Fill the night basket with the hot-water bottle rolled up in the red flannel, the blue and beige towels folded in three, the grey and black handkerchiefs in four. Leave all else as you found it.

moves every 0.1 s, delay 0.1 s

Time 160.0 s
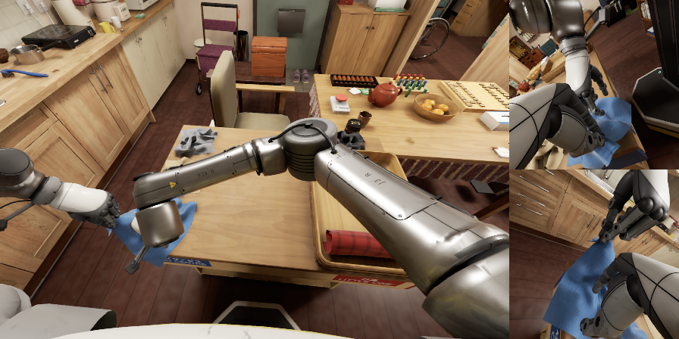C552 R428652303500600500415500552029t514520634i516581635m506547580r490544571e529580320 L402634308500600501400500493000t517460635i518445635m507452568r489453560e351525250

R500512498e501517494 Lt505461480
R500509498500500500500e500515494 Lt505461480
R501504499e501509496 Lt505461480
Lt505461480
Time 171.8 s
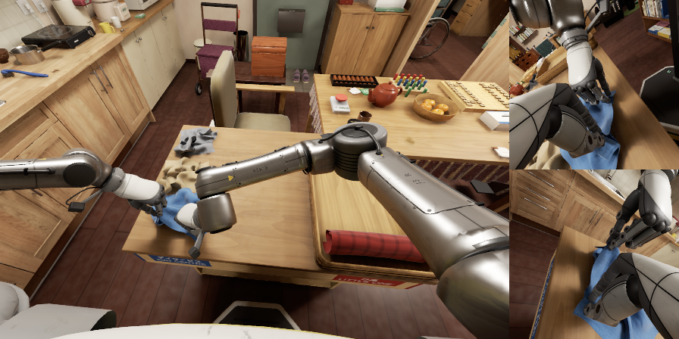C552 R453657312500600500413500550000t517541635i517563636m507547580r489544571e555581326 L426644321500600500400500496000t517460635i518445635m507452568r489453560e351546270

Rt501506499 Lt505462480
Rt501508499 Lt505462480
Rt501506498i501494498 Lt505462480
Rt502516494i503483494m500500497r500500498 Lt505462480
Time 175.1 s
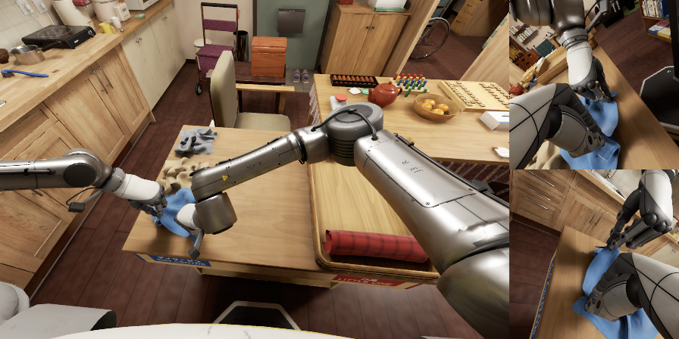C552 R453657311500600500413500550000t518546634i517562636m507548567r489546560e547566329 L426644321500600500400500496000t517460635i518445635m507452568r489453560e351546270

Rt505537480e468456501 Lt505462480
Rt505537480e465457497 Lt505462480
Rt505537480e464461494 Lt505462480
Rt505536480e463465490 Lt505462480
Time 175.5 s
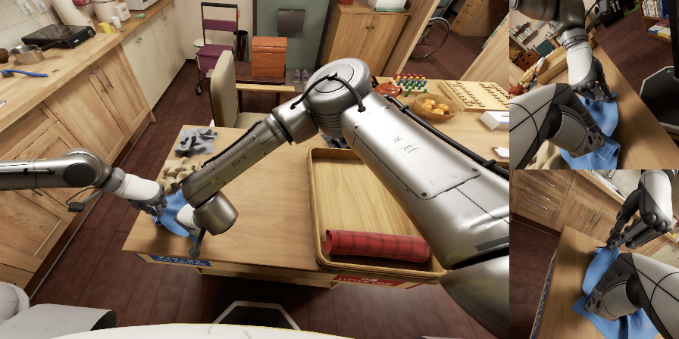C552 R453657311500600500413500550000t518547634i518562636m507548567r489546560e534548328 L426644321500600500400500496000t517460635i518445635m507452568r489453560e351546270

R502500500t505536480e468468489 Lt505462480
R502496500t505536480e482481493 Lt505462480
R503489500t505537480e500487499 L501498500t505462480
R504482501t505537480e504485500 L501497501500501500500t505462480
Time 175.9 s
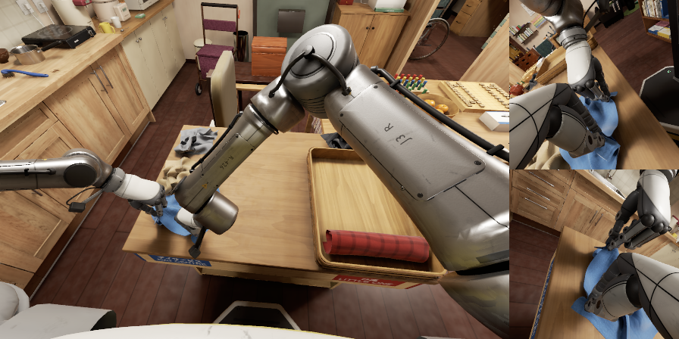C552 R454655312500600500413500550000t518546634i518562636m507548567r489546560e527539325 L426644322500600500400500496000t517460635i518445635m507452568r489453560e351546270

R505477502t505537480e504479499 L501495501t505462480
R505473502501499500500t505537480e503472497 L501493500500501500500t505462480
R505469502t505537480 L501491500500502500500t505462480
R506467503500499500500t505537480 L501488502t505462480
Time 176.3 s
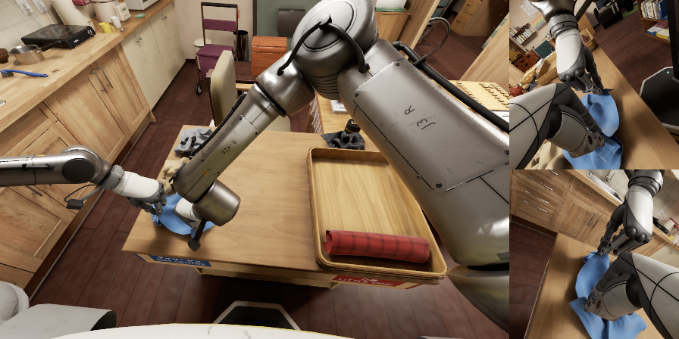C552 R455644313500600501413500549000t518546634i518562636m507548567r489546560e529528324 L426641322500600500400500499000t517460635i518445635m507452568r489453560e351545270

R508468504500498500500t505537480 L502484503500501500500t505462480
R509469505500496500500t505537480 L503478503500501500500t505462480
R509469506499495500500t505537480 L503472503t505462480
R509470506499494500500t505537480 L504469503500502501500t505462480
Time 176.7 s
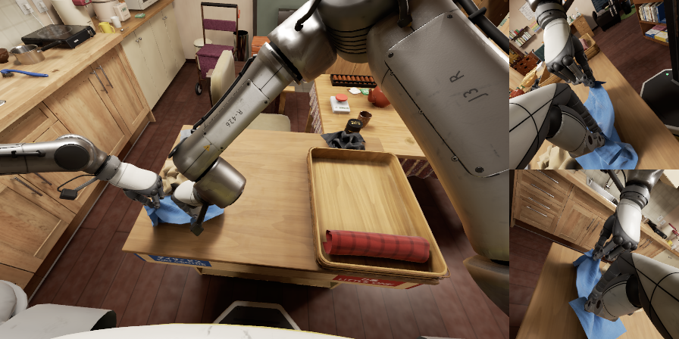C552 R459630315500600500410500544000t518546634i518562636m507548567r489546560e534513321 L426632324500600500400500500000t517460635i518445635m507452568r489453560e351540269

R508471506500494500500t505537480 L505468504t505462480
R509473506500494500500t505537480 L505468504500501500500t505462480
R509473507500494500500t505537480 L505468504t505462480
R510472508500494500500t505537480 L506468505t505462480
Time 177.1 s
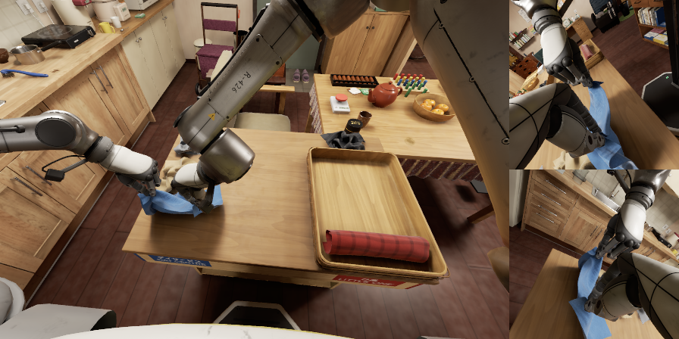C552 R462618319499600501407499536000t518547634i518562636m507548567r489546560e536498315 L428619326500600500400500502000t517460635i518445635m507452568r489453560e351535268

R511471508500495500500t505537480 L506469506t505462480
R511470509500496500500t505537480 L506469506t505462480
R511470509499496500500t505537480 L507470507t505462480
R511471510500495499500t505537480 L509470507t505462480
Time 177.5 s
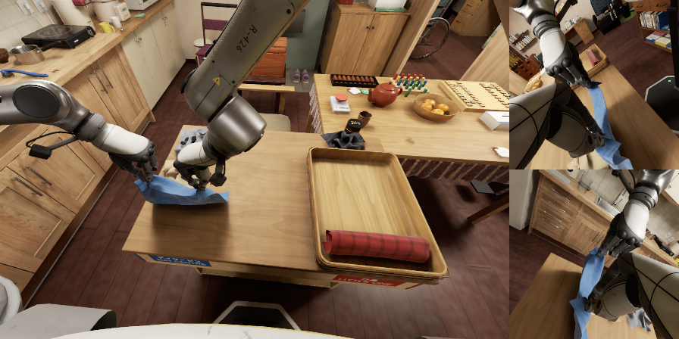C552 R466605323499600500404499529000t518547634i517562636m507548567r489546560e534483303 L430605329500600500400500502000t517460635i518445635m507452568r489453560e352532268

R511472510500495499500t505537480 L510471508t505462480
R512472511500496500500t505537480 L510472509t505462480e505495511
R513472513500497500500t505537480 L511472510t505462480
R515474514500497500500t505537480 L513473511t505462480
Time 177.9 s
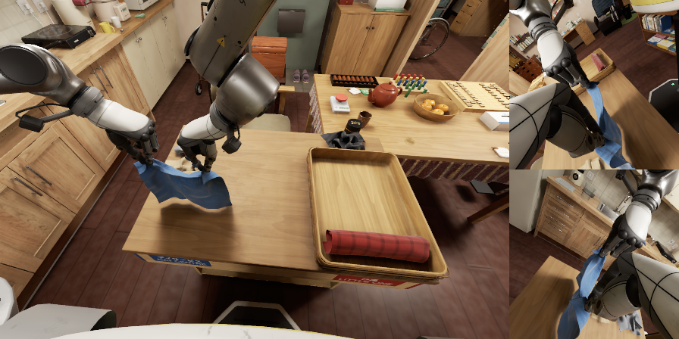C552 R471593329499600500403499523000t518547634i517562636m507548567r489546560e533473292 L435593334500600500400500502000t517460635i518445635m507452568r489453560e354529272

R516475514500496499500t505537480 L514475512t505462480
R517477515500497499500t505537480 L515477513t505462480
R518480517500498500500t505537480 L517479514t505462480
R520482518500498500500t505537480 L519482515t505462480
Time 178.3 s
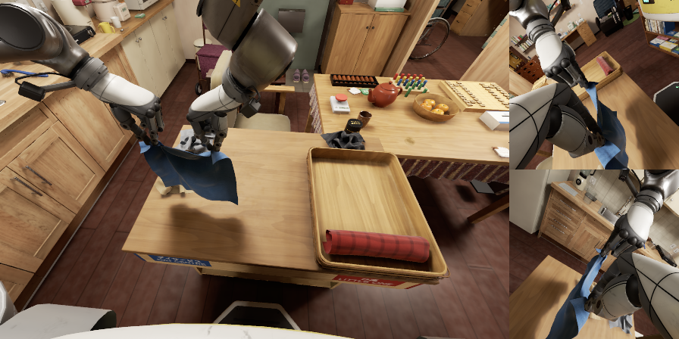C552 R478583336500600500402500519000t518547634i517562636m507548567r489546560e535468288 L441583340500600500400500502000t517460635i518445635m507452568r489453560e357530280

R522483518500498500500t505537480 L521483516500499500500t505462480
R523485518500498500500t505537480 L522484516t505462480
R523487518500498500500t505537480 L522486516501498500500t505462480
R522488518t505537480 L522488516501498500500t505462480
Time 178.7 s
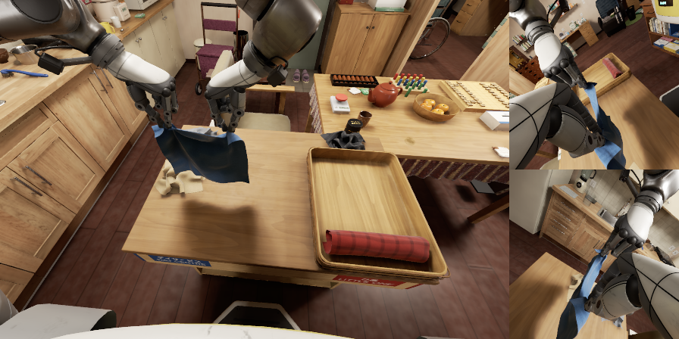C552 R487577344499600500401499516000t518547634i517562636m507548567r489546560e541467289 L449577347500600500400500500000t517460635i518445635m507452568r489453560e362531290

R521490517500499500500t505537480 L521490515500498500500t505462480e515501523
R519492515t505537480 L519492513t505462480e514500520
R516495511t505537480 L516494511501499500500t505462480e511500515
R512496508t505537480 L512496507t505462480
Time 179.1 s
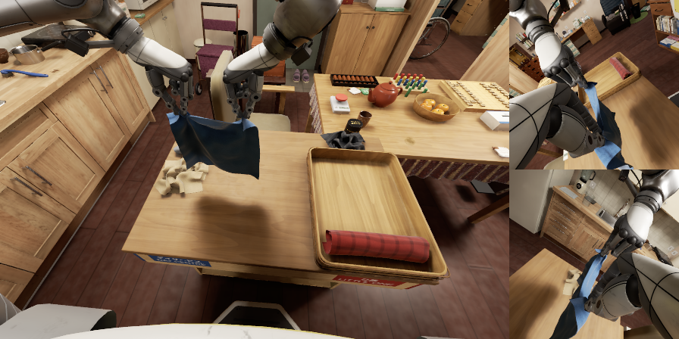C552 R494574351499600500401499515000t518547634i517562636m507548567r489546560e545468290 L457574354499600499400499498000t517460635i518445635m507452568r489453560e368531299

R509497505t505537480 L508497504501499499500t505462480
Rt505537480 L505499501t505462480
Rt505537480 L502499500t505462480
Rt505537480 Lt505462480
